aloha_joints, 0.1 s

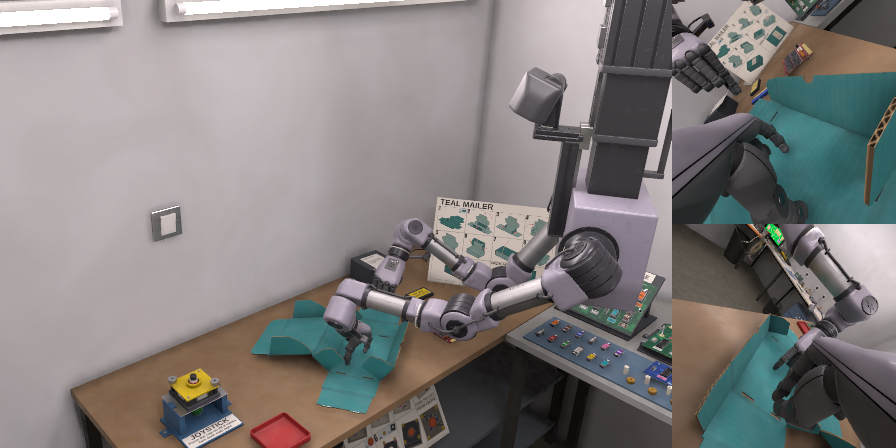R joints 25 -2 98 41 -104 -72, 541 -137 104, 19 8 -98, 5 99 10, 0, tips 13 37 124, 20 47 124, 5 44 68, -12 41 61, -27 38 55. L joints 45 -14 47 29 -91 -101, 592 29 18, 13 -6 -99, 32 95 -2, 42, tips 16 -7 124, 24 -85 125, 5 -44 66, -12 -42 58, -28 -39 52. Torso joints 539. Base. Camera 226 1564 1119, 25 -88 -40, -96 -28 2
[0.781, -0.238, 0.821, 0.509, -1.593, -1.759, 0.44, 0.016, -0.007, 0.124, 0.024, -0.085, 0.125, 0.005, -0.044, 0.066, -0.012, -0.042, 0.058, -0.028, -0.039, 0.052, 0.432, -0.030, 1.707, 0.723, -1.808, -1.264, 0.00, 0.013, 0.037, 0.124, 0.020, 0.047, 0.124, 0.005, 0.044, 0.068, -0.012, 0.041, 0.061, -0.027, 0.038, 0.055, 0.539, 0.000, 0.000, 0.000]

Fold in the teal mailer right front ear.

[0.766, -0.234, 0.789, 0.513, -1.564, -1.788, 0.28, 0.016, -0.011, 0.125, 0.024, -0.081, 0.126, 0.005, -0.044, 0.068, -0.012, -0.041, 0.059, -0.028, -0.038, 0.054, 0.335, -0.007, 1.844, 0.722, -1.918, -1.126, 0.00, 0.014, 0.041, 0.123, 0.020, 0.050, 0.124, 0.005, 0.044, 0.068, -0.012, 0.041, 0.060, -0.027, 0.039, 0.055, 0.538, 0.000, 0.000, 0.000]
